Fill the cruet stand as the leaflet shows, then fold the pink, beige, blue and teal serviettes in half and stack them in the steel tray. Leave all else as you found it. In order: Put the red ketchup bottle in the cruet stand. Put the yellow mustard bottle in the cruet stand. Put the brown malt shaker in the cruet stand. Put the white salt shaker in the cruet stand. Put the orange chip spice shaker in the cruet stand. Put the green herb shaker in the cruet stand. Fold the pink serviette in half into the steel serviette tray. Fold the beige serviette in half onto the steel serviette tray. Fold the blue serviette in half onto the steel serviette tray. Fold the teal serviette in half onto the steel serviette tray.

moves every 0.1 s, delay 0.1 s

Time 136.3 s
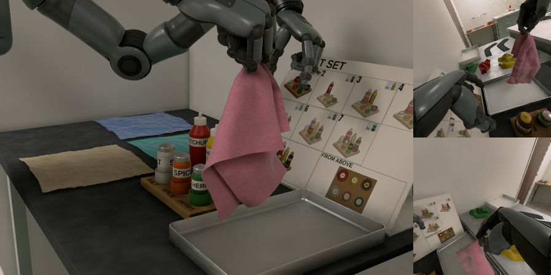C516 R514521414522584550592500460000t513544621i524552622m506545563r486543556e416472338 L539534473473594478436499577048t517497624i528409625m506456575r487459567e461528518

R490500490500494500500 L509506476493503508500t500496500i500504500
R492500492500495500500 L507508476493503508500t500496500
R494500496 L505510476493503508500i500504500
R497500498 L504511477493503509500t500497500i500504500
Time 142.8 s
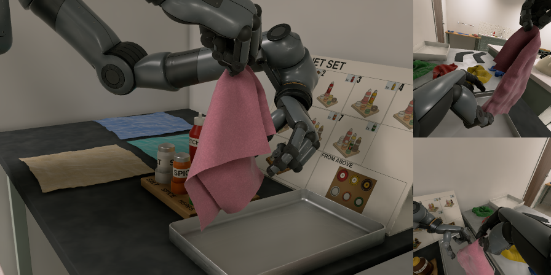C516 R510521410517584551595500468000t513545621i524552622m506545563r486543556e411472334 L521562427438567460446500584033t517488623i527420625m506456575r487460567e456536498

L495504497
L497503498
L498501498
hold
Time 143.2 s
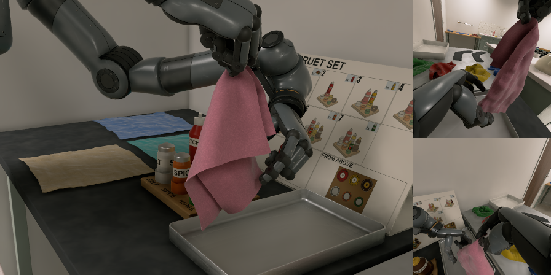C516 R510521410517584551595500468000t513545621i524552622m506545563r486543556e411472334 L520563426438567460446500584033t517488623i527420625m506456575r487460567e454537497

L500500500
hold
Lt500496500i500503500
Lt500494500i500505500
hold
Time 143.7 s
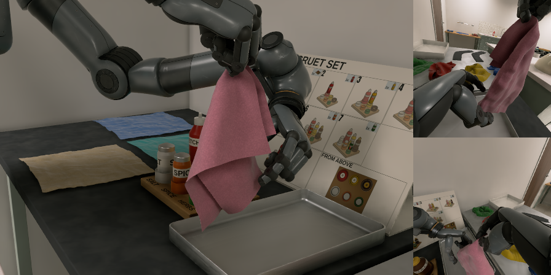C516 R510521410517584551595500468000t513545621i524552622m506545563r486543556e411472334 L520563426438567460446500584028t517484623i526423625m506456575r487460567e454537497

Lt500496500i500505500
Lt500497500i500504500
Lt500497500i500504500
Lt500496500i500504500
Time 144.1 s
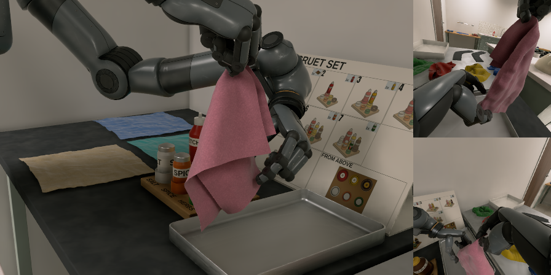C516 R510521410517584551595500468000t513545621i524552622m506545563r486543556e411472334 L520563426438567460446500584022t517481624i526428625m506456575r487460567e454537497

Lt500496500i500504500
Lt500496500i500504500
Lt500496500i500504500
Lt500496500i500504500
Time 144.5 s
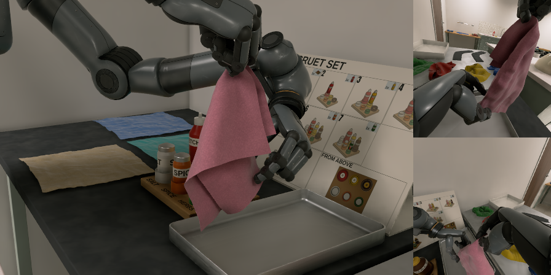C516 R510521410517584551595500468000t513545621i524552622m506545563r486543556e411472334 L520563426438567460446500584015t517476624i525433625m506456575r487460567e454537497

Lt500496500i500504500
Lt500496500i500504500
Lt500496500i500504500
Lt500496500i500504500
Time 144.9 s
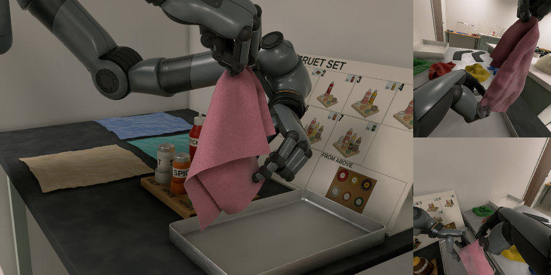C516 R510521410517584551595500468000t513545621i524552622m506545563r486543556e411472334 L520563426438567460446500584008t517471624i525437625m506456575r487460567e454537497

Lt500496500i500504500
Lt500496500i500504500
Lt500496500i500504500
Lt500495500i500504500
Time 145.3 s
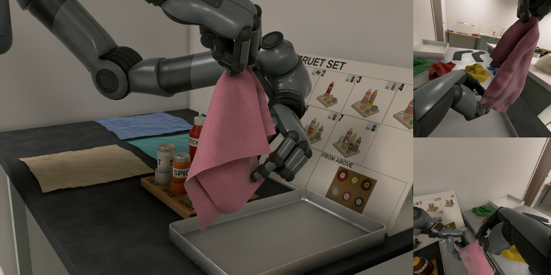C516 R510521410517584551595500468000t513545621i524552622m506545563r486543556e411472334 L520563426438567460446500584001t517467624i524442625m506456575r487460567e454537497

Lt500495500i500504500
Lt500495500i500505500
Lt500495500i500505500
Lt500495500i500505500
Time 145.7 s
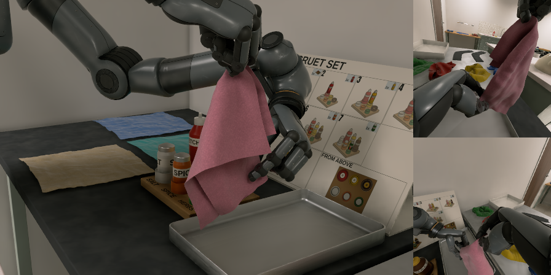C516 R510521410517584551595500468000t513545621i524552622m506545563r486543556e411472334 L520563426438567460446500584000t517462624i524447625m506456575r487460567e454537497

Lt500494500i500506499
Lt500493499i499507498
Lt501493498i500508498
Lt502485495i499515494m500500497r500500498
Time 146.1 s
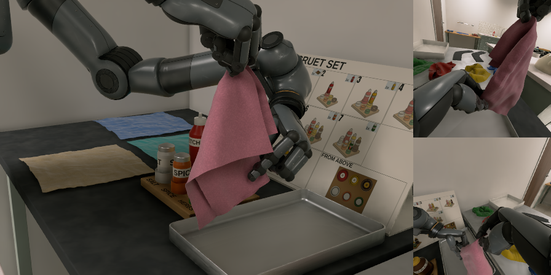C516 R510521410517584551595500468000t513545621i524552622m506545563r486543556e411472334 L520563426438567460446500584000t516461625i524447626m506456575r487460567e454537497

Lt503479492i498521491r500500497
Lt504477491i498523489m500500497
Li498522490m500500497r500500497
Lt506479492m500500497r500500497
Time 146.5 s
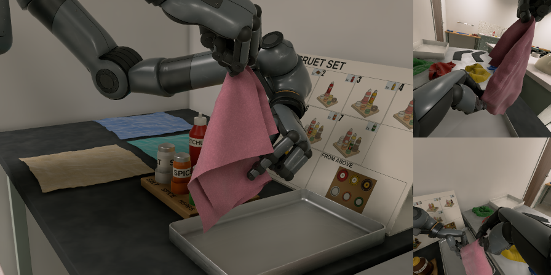C516 R510521410517584551595500468000t512545620i524552622m506545563r486543556e411472334 L520563426438567460446500584000t512459624i524450625m506456571r487460564e454537497

Lm500500497r500500497
Lm500500497r500500497
Lm500500497r500500497
Lm500500497
Lm500500497r500499498
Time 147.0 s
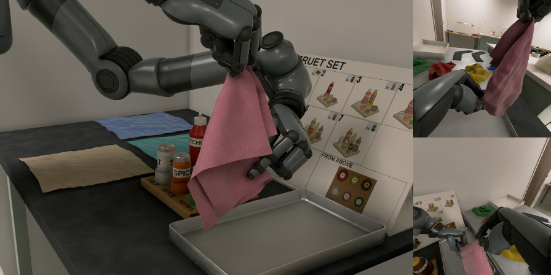C516 R510521410517584551595500468000t512545620i524552622m506545563r486543556e411472334 L520563426438567460446500584000t511458624i524451624m506456567r487460559e454537497

Lm500500497r500499498
R499500501 L501499502500500499500m500499498
R498502501499501500500 L503497503501500498500r500499499
R498503502498502501500 L504496504502500497500
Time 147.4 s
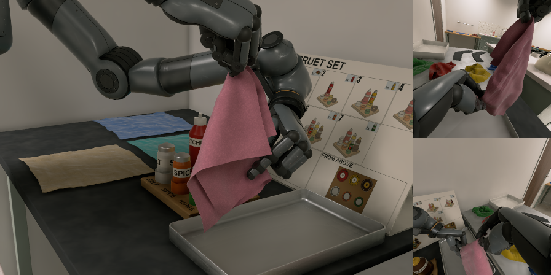C516 R509522410518584551594500467000t512545620i524552622m506545563r486543556e411472334 L520563427439568460446501584000t511458623i524452624m506455564r487458557e454537498

R498504503498503502500 L505495504503501496500r500499499
R497506503498504502500 L507494505503501495500
R496507503497505502500 L509492507504500493500
R495508504496506502500 L510492509505499492500
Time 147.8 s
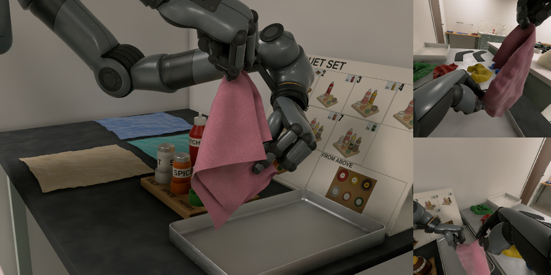C516 R508524411518586548593501463000t512545620i524552622m506545563r486543556e413472336 L523561428443573464447501585000t511458623i524452624m506455564r486457556e456535499

R495509505495506503500 L511491509505500492500
R495509506495506503500 L511490509505500492500
R496509505495506503500 L512490509506500491500
R496510505495506503500 L511491509506500491500
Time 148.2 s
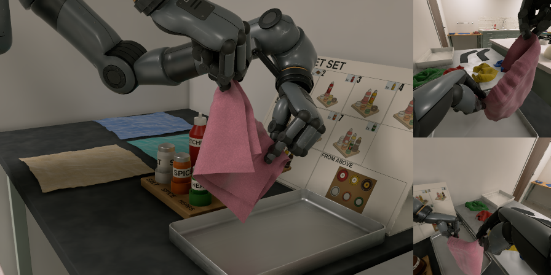C516 R506528413519590540589502454000t513545620i524552623m506545563r486543556e417471339 L528557433453583469446501584000t511458623i524452624m506455563r486457556e458534501

R496510505496506503500 L511491509506500491500
R496511506496506503500 L510492510506500491500
R496511506495507502500 L509493510506500491500
R497511507495507503500 L509494510506500491500
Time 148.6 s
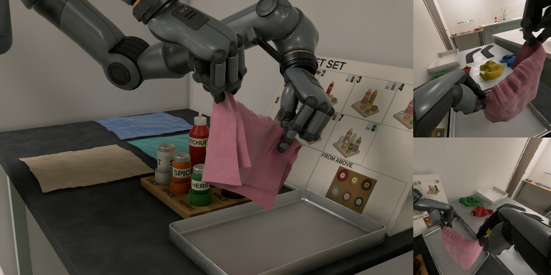C516 R505532414518593532584502446000t513545620i524552623m506545563r486543556e422471343 L533554437465591477446500584000t511457623i524452624m506455563r486457556e459532504

R498512508496506503500 L509495510506500491500
R499513509496506504500 L508496510506501490500
R498513509496506504500 L508497510506501490500
R499513510496506504500 L507498510506500490500
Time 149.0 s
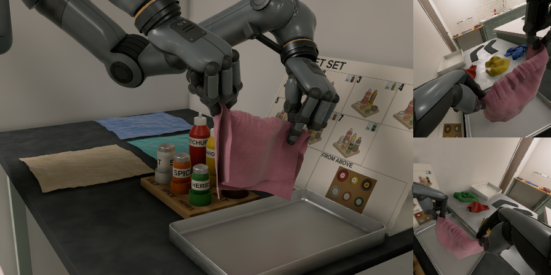C516 R504538418516596525578503438000t513545620i524552623m506545563r486543556e429473349 L537552442478597486447500585000t510457623i524452624m506455563r486457556e460532507

R499514511496507504500 L506499511507500490500
R500515511497507504500 L506499511507500490500
R500514510497506503500 L506499510506500490500
R500513509497505503500 L505500509506500491500
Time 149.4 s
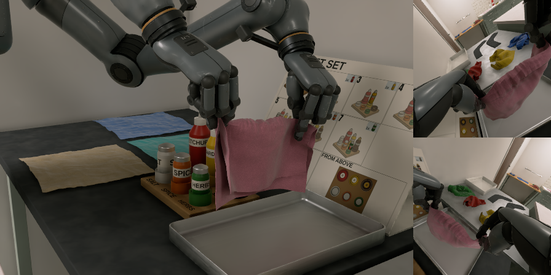C516 R504545422512598517571504430000t513545620i524552623m506545563r486543556e435475357 L541552447495600497447500585000t510457623i524452624m506455563r486457556e458532510

R500511508497505503500 L505499508505500492500
R500509507497504502500 L504499506504500493500
R499507506498503502500 L503500505504500495500
R500506504499503501500 L502500504503500496500
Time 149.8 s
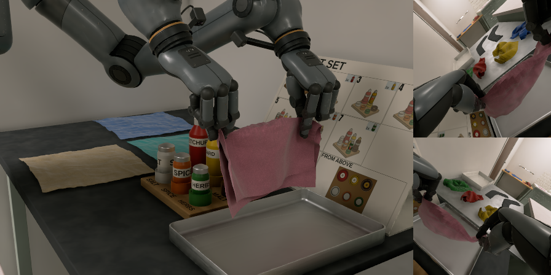C516 R504549425510599513567503426000t513545620i524552623m506545563r486543556e439477363 L543552450505600503447500585000t510457623i524452624m506455563r486457556e457533513

R500504503499502501500 L501500503502500497500
R500503502 L501500502501500498500
hold
R499501500500501500500 L500499501
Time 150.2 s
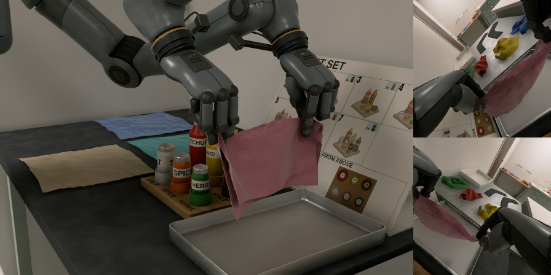C516 R504551426509599512565503424000t513545620i524552623m506545563r486543556e440478365 L544552451508600505447500585000t510457623i524452624m506455563r486457556e457533513

R500500500
L500500500
hold
hold
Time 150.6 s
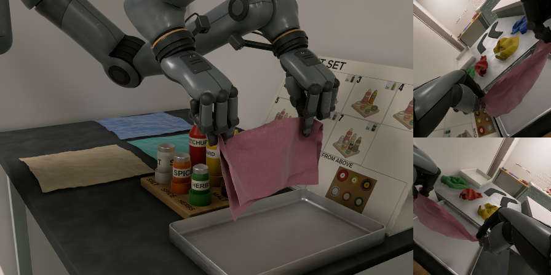C516 R504551426509599512564503424000t513545620i524552623m506545563r486543556e440478365 L544552452508600505447500585000t510457623i524452624m506455563r486457556e457533514

hold
R498500501 L499500501
R497501503 L497501502
R495502505 L496502504
R494502506 L495503505
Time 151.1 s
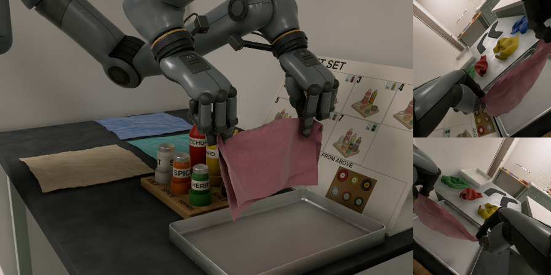C516 R503551427509599512564503424000t513545620i524552623m506545563r486543556e441479366 L544552452509600505447500585000t510457623i524452624m506455563r486457556e456534514

R492503508 L494504506
R491503510 L493503507
R491504510 L492504507
R491504510 L492504507
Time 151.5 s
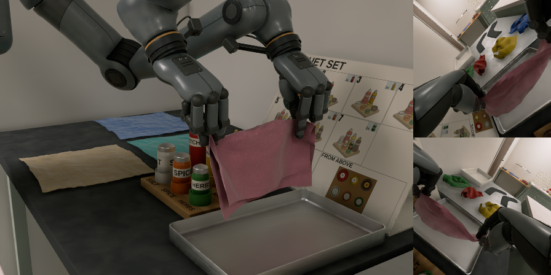C516 R499552431509599512564503424000t513545620i524552623m506545563r486543556e441479368 L541554455509600505447500585000t510457623i524452624m506455563r486457556e453536517

R491504510 L492504508
R491503510 L492504508
R491503509 L493505507501500500500
R491504509 L493505506
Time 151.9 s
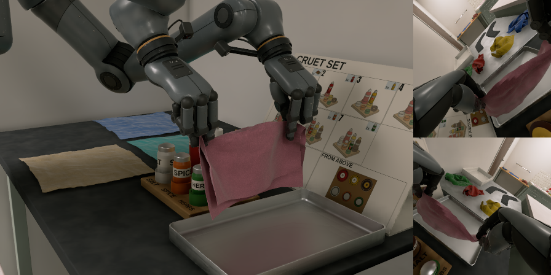C516 R495554435509599512564503424000t513545620i524552623m506545563r486543556e442480370 L538556458509599505447500585000t510457623i524452624m506455563r486457556e450538520

R493506507 L494507505
R495508506 L495508504
R497510503500500501500 L497510503
R498512501 L499512502
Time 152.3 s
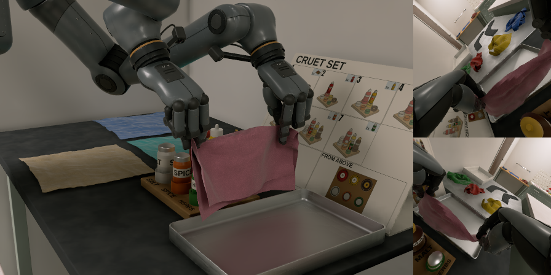C516 R493557438509599512565503424000t513545620i524552623m506545563r486543556e443482372 L535559460509599506447500585000t510457623i524452624m506455563r486457556e447540522

R499513500 L500513500
R500513499 L500513498
R502512497 L501512497
R503511495 L503511496
